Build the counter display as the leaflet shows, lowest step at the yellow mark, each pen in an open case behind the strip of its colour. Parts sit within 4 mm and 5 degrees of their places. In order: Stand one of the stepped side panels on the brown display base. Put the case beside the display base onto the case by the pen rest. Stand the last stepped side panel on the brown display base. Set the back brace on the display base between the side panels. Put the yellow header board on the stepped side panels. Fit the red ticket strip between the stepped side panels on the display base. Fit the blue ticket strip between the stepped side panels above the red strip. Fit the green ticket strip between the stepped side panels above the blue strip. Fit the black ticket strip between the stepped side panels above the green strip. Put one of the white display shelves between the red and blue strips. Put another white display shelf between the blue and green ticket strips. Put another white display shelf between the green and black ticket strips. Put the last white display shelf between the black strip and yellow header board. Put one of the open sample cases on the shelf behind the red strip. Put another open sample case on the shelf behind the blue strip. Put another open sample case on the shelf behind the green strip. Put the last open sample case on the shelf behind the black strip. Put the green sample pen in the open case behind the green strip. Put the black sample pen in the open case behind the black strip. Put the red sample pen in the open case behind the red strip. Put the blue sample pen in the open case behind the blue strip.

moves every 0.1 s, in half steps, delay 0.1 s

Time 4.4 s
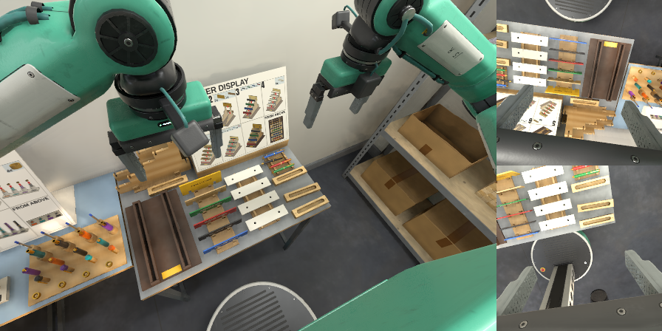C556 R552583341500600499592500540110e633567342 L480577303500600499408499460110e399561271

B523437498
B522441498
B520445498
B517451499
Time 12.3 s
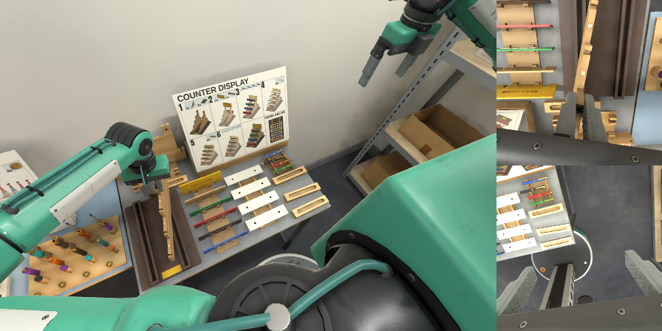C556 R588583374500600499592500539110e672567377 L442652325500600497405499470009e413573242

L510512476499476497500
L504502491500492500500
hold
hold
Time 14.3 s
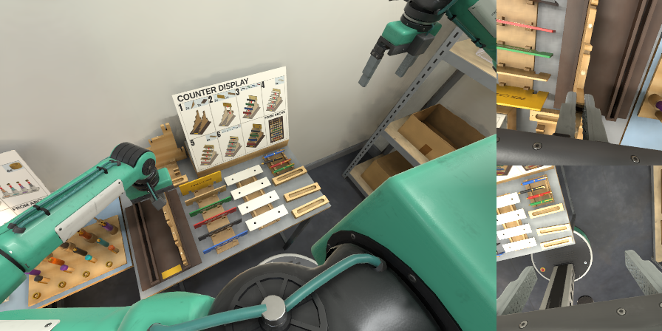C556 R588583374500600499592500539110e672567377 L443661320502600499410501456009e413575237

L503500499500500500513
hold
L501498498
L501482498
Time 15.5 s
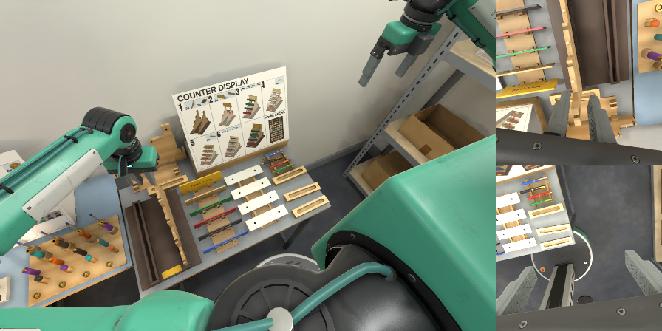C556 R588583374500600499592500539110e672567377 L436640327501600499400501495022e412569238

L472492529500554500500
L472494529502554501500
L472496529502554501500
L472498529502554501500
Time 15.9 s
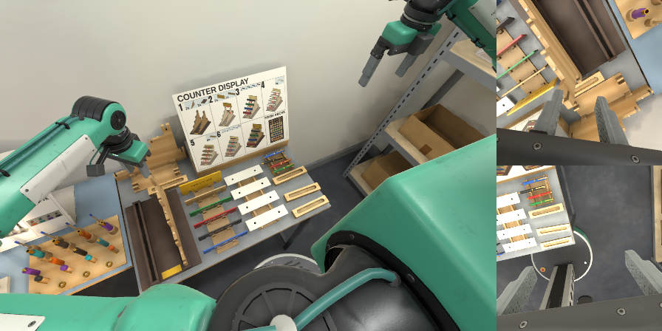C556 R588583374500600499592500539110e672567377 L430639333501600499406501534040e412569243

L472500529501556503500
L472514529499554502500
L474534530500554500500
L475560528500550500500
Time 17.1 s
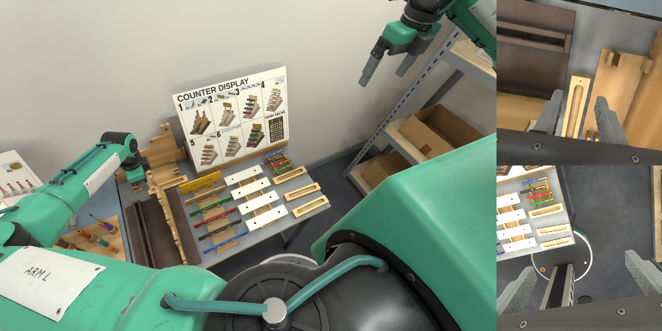C556 R588583374500600499592500539110e672567377 L418682346501600499456502590040e419586261

L501530498
hold
hold
hold
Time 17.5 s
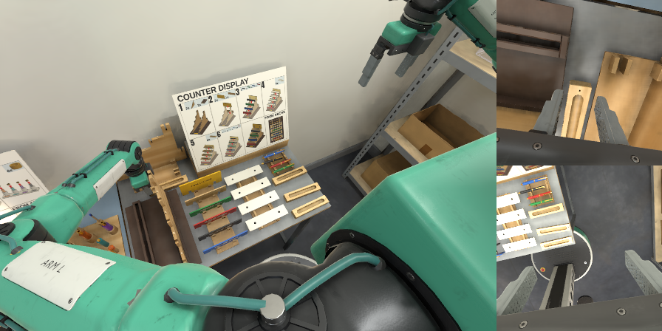C556 R588583374500600499592500539110e672567377 L418689346501600499456501590040e421589264

hold
hold
L501496498
hold
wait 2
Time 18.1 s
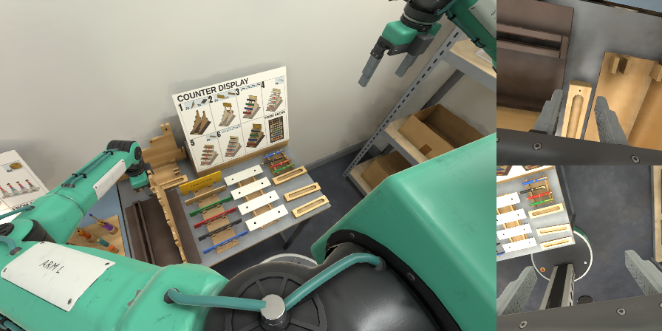C556 R588583374500600499592500539110e672567377 L418689346501600499456501590040e420589264

L500524500
L502548501
L503540499
L502514501
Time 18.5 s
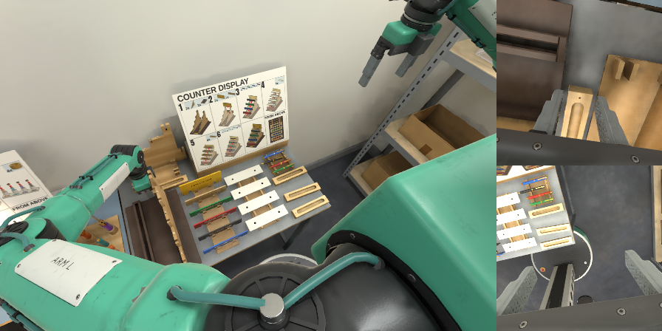C556 R588583374500600499592500539110e672567377 L418695346501600499456501590040e422592265

L501500498500500500500
hold
L501498498
L501498498500500500488
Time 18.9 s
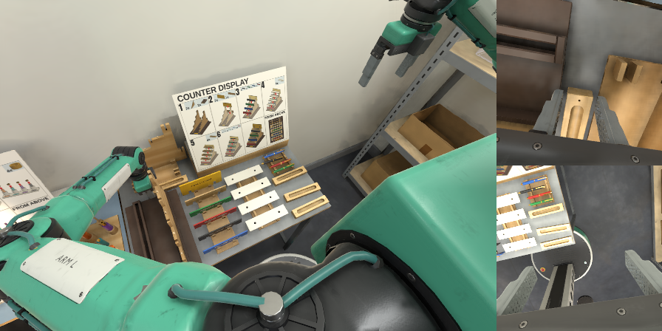C556 R588583374500600499592500539110e672567377 L418696346501600499456501590040e423593266

hold
hold
hold
L501492498
L501464498
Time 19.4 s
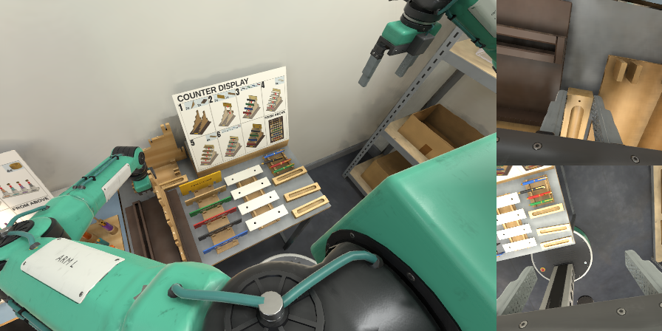C556 R588583374500600499592500539110e672567377 L418696346501600499456501590030e423593266

L503430499
L503404499
L507394499e477450480
L512392499e478450485
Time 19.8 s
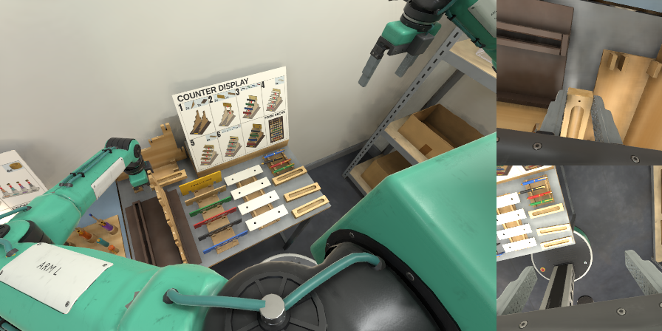C556 R588583374500600499592500539110e672567377 L418684346501600499456501590030e419588262

L515394501e484458488
L520394501e487462487
L526394502e488462492
L538400503
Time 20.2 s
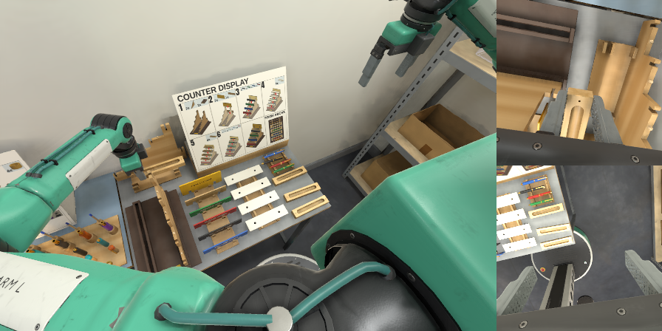C556 R588583374500600499592500539110e672567377 L421661347500600499456501590030e415578258

L554410504
L572434507
L587460510
L597494512
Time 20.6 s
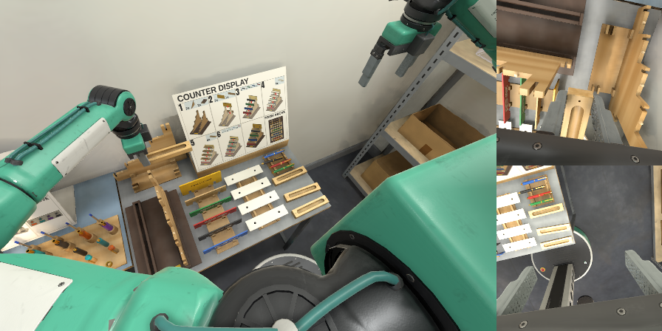C556 R588583374500600499592500539110e672567377 L432643348500600499456501590030e414572258

L599520511e514516545
L599538511
L598542510
L598544509
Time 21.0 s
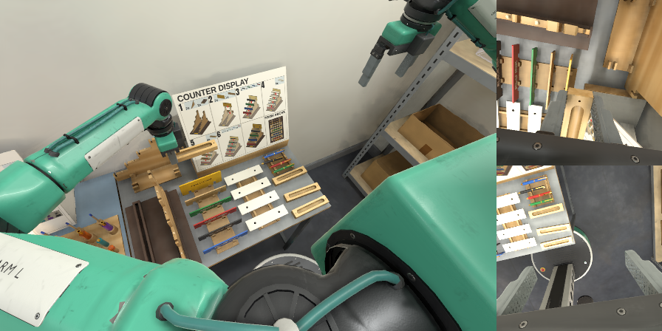C556 R588583374500600499592500539110e672567377 L452645351500600499456501590030e416575266

L598542510
L598542510
L598542510
L598542510
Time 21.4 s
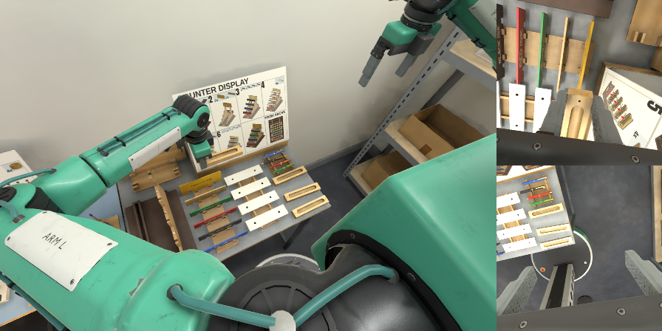C556 R588583374500600499592500539110e672567377 L473655353500600499456501590030e422584277

L597542512e544536555
L596544510e548536555
L596544510e552538553
L598544510e557542551
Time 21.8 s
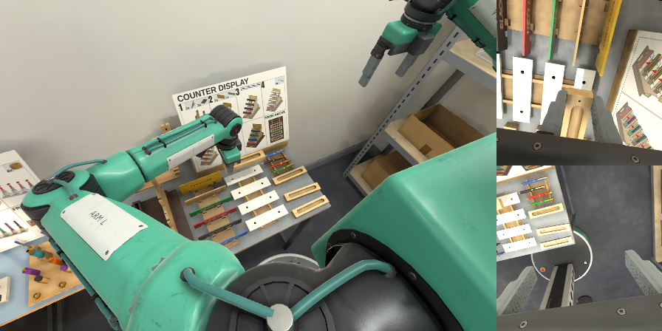C556 R588583374500600499592500539110e672567377 L494665356500600499456501590030e432592288

L596542510e561540548
L596542510e566540546
L596542510e569538545
L596542510503500499500
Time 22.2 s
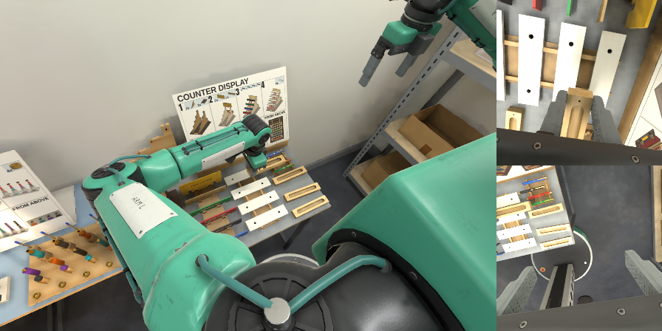C556 R589583374500600499592500539110e672567377 L514674358500600499456501590030e445600299

L593544510
L583542508
L569538505
L539522502
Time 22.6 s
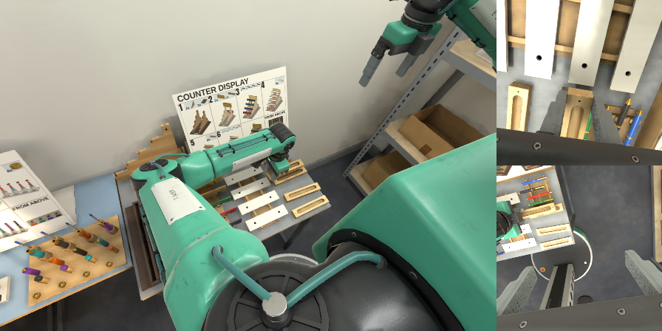C556 R589583374500600499592500539110e672567377 L534684361500600499456501590030e461609307

hold
hold
hold
hold
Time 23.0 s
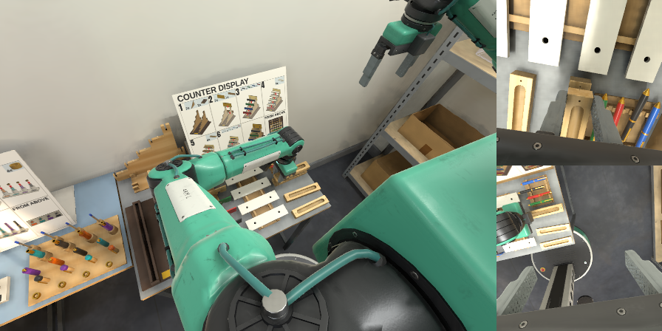C556 R589583374500600499592500539110e672567377 L539687361501600500456501590030e465611308

hold
hold
hold
hold
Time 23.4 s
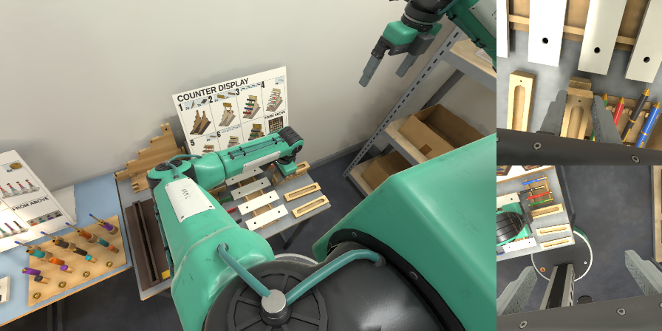C556 R589583374500600499592500539110e672567377 L539687361501600500456500590030e465611308

L496506496
L492514494
L494516495
L497512496
L499510497
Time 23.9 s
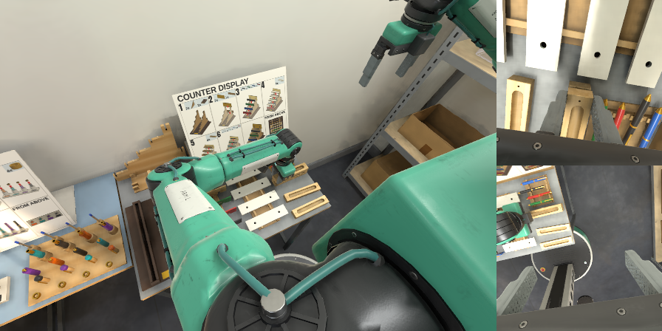C556 R589583374500600499592500539110e672567377 L538690361501600500456501590030e465612307

L499508497501500498503
hold
L499498497
L499484497
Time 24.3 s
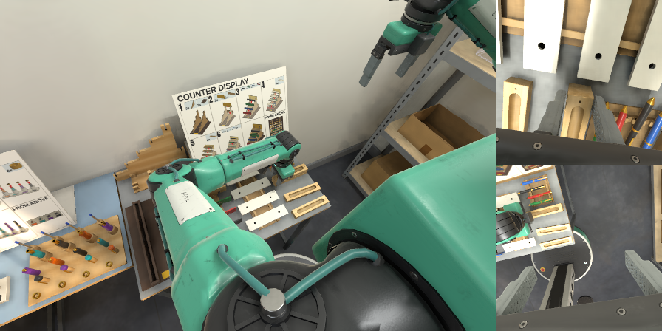C556 R589583374500600499592500539110e672567377 L538691360501600500456501590033e465612306

L499468497
L497444496
L492422498500500500496e478464513
L477408502e465454512
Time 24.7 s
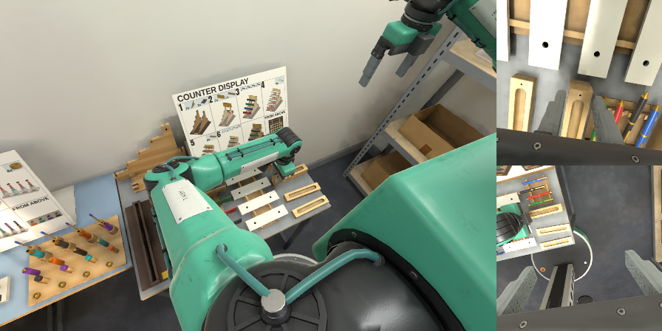C556 R589583374500600499592500539110e672567377 L538685360501600500456501590033e463610307

L458406504e456454503
L437414505e448454492
L423426507e443454485
L413438508
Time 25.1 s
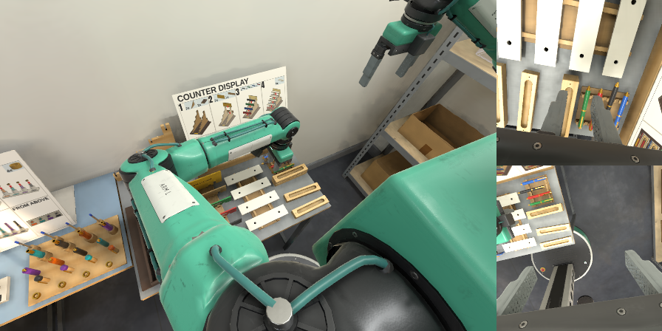C556 R589583374500600499592500539110e672567377 L530666361501600500456500590029e454600307

L408448510
L403454512
L399460510
L399462510
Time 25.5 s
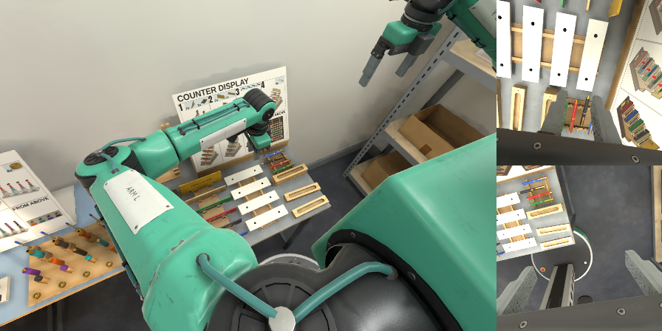C556 R589583374500600499592500539110e672567377 L510655364501600500456501590029e441592301

L399462510
L400462513
L400462513
L400464513499498502500e472466475
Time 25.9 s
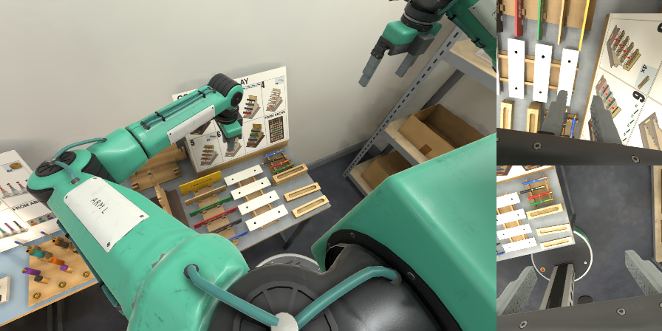C556 R588583374500600499592500539110e672567377 L489647367501600500456501590029e432585293

L400462513e475464479
L402462514e478468480
L403464512
L401462511
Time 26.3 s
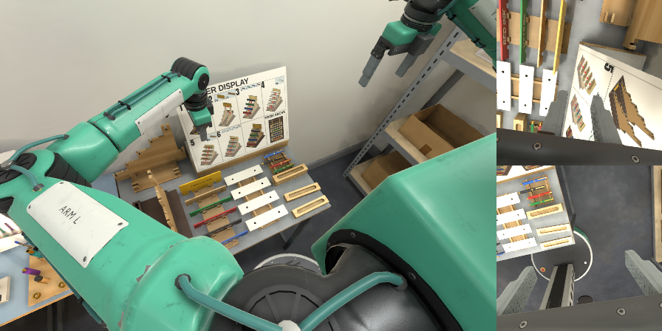C556 R588583374500600499592500539110e672567377 L468639371501600499456501590029e426578287

L401462511
L398468512
L398476512499500502500
L401494511
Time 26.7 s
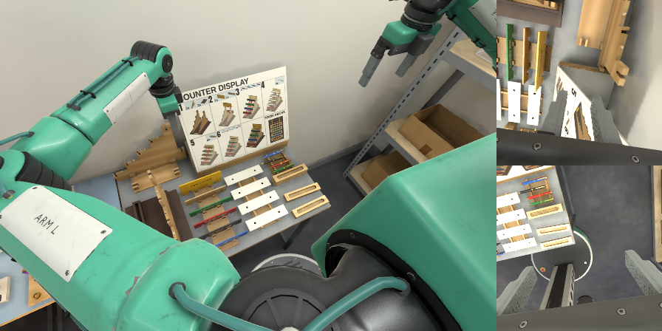C556 R588583374500600499592500539110e672567377 L446632374501600499456501590029e422573283

L405518511
L422552508e509512513
L444576506e513522518
L468584502
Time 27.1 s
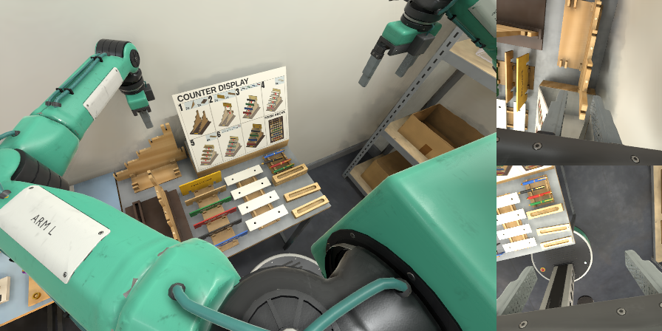C556 R588583374500600499592500539110e672567377 L426636377501600499456502590029e423573284

L487578500
L499548497
L502516496
hold
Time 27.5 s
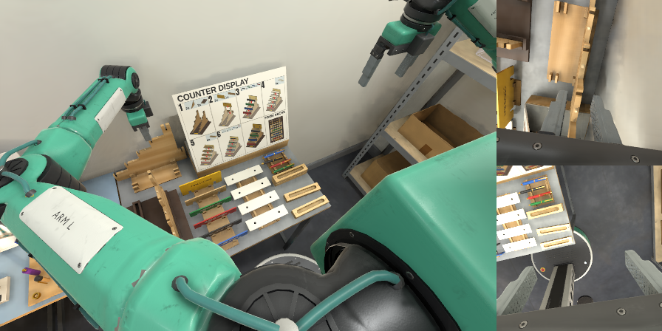C556 R588583374500600499592500539110e672567377 L422651377501600499456502590029e425579285

hold
hold
hold
L503498499
hold
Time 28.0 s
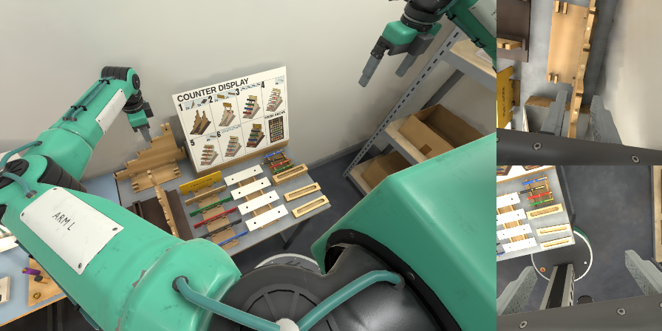C556 R588583374500600499592500539110e672567377 L422651377500600499455501590029e425579285

L503498499
hold
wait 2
L501520498
L503540499
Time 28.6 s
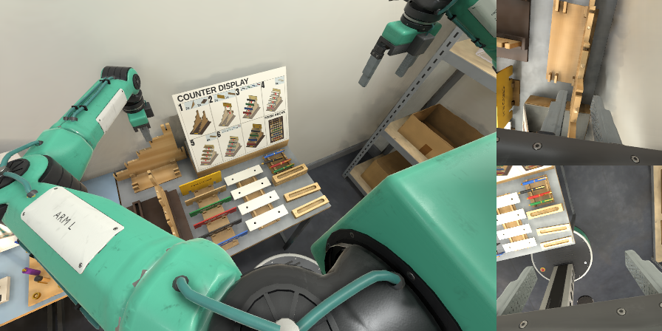C556 R588583374500600499592500539110e672567377 L422651377500600499455501590029e425579286

L504546497
L501538498
L499524497
L502510496500502500470
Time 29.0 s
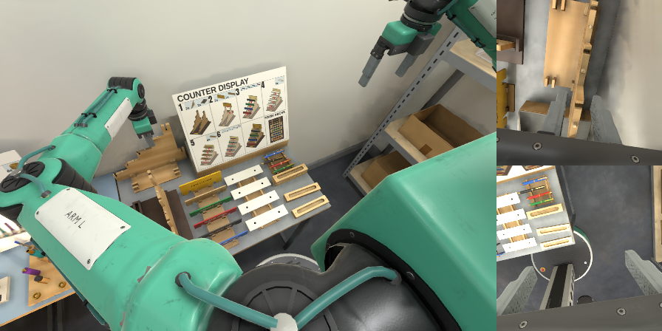C556 R588583374500600499592500539110e672567377 L422660377500600499455501590029e427583287

hold
hold
hold
L501494498
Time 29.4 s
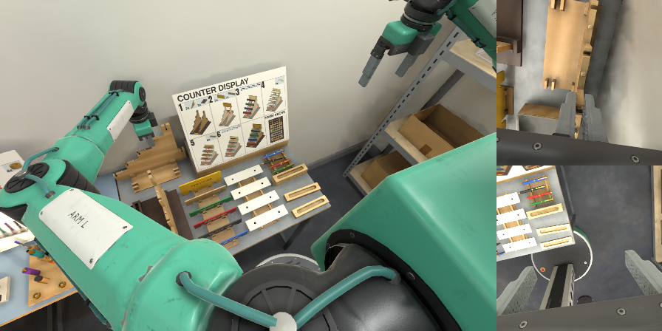C556 R588583374500600499592500539110e672567377 L422662377500600499456501590009e428584287

L501472498
L502446496500498500500
L502418492500496500500e483462494
L502402487500492500500e480456486
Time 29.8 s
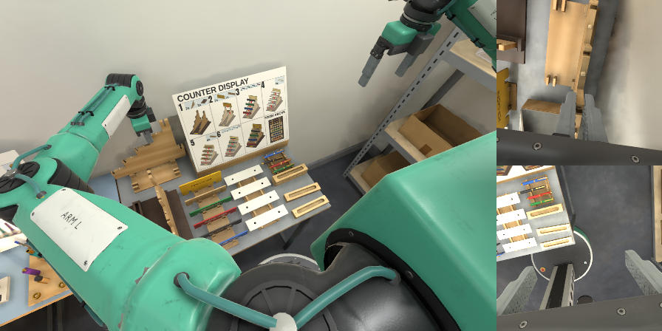C556 R588583374500600499592500539110e672567377 L422655377500600499455501589009e426582286

L501396476500484500500e477456475
L501404458500476500500
L499422439499464502500
L499444426499452502500
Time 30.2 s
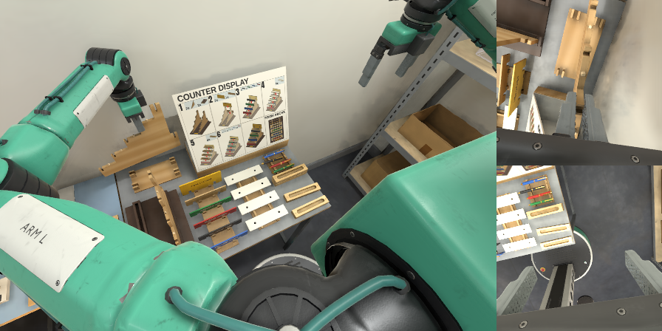C556 R588583374500600499592500539110e672567377 L422635371500600499443501582009e420573279

L500468420500448500500
L500490420500448500500
L498504419498446499500
L499514417498446499500
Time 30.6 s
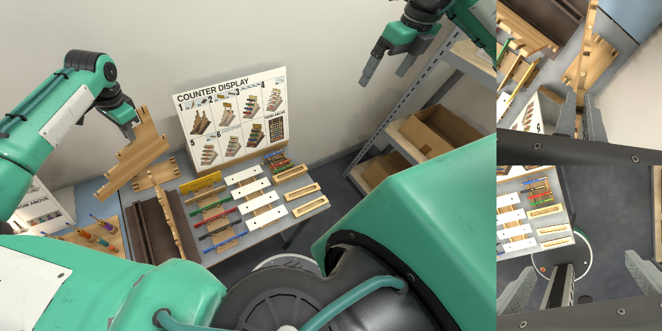C556 R588583374500600499592500539110e672567377 L422629354499600499417500555009e415570264

L501518418500448500500
L501520418500448500500e491490433
L498520419498448499500
L498522419498448499500
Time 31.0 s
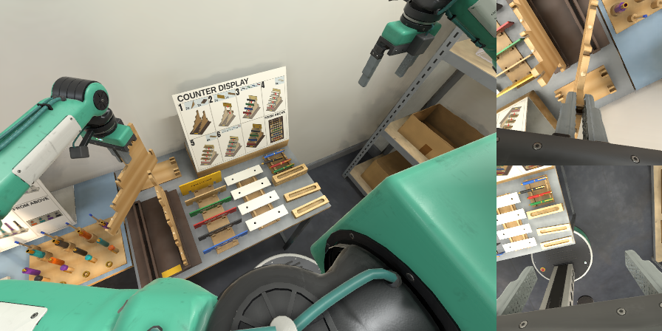C556 R588583374500600499592500539110e672567377 L421634337500600498402500519009e412569247

L501528418498448499500
L500534420500448500500
L499544421500448500500
L500554424498450499500
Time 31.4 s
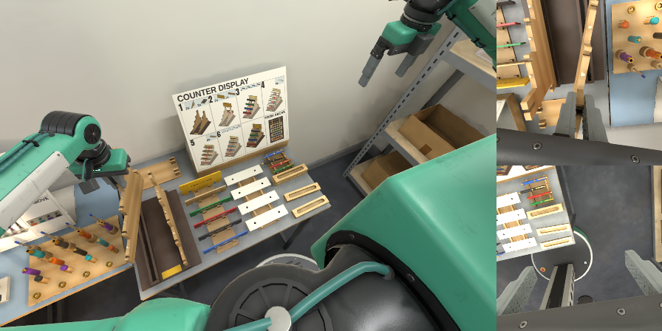C556 R588583374500600499592500539110e672567377 L420641320501600498402501480009e412567232

L501562440498462499500
L501560462498476499500
L502538483
L503512495
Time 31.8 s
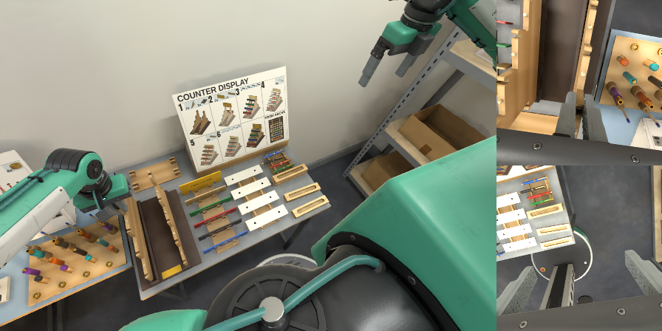C556 R588583374500600499592500539110e672567377 L420654309502600497410501456009e413566223

hold
hold
hold
hold
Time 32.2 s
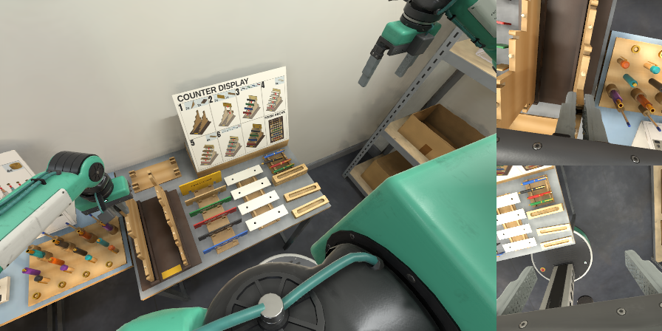C556 R588583374500600499592500539110e672567377 L420655309502600497410501456009e413567223

L504502500499498502500
L504508502
L504508502
L502504501
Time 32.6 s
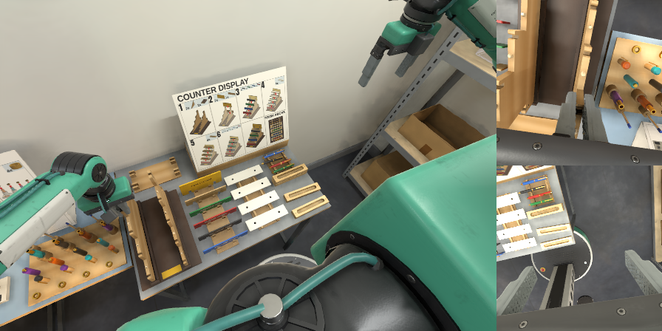C556 R588583374500600499592500539110e672567377 L421656309502600497410500456009e413567224

L500502500
L499500502
L501502503
L503506499501500503500
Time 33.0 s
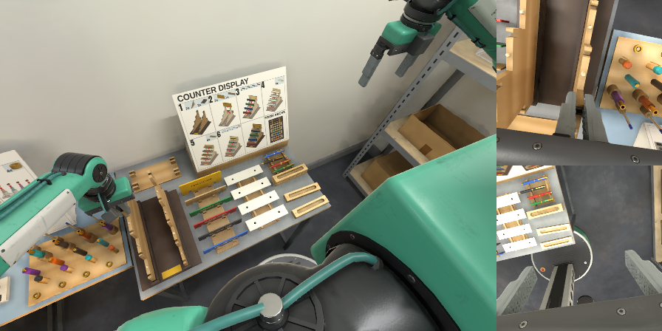C556 R588583374500600499592500539110e672567377 L420657310502600497410500456009e413568225

L504510496504500502500
L504512493505500503500
L503510495
L504506497
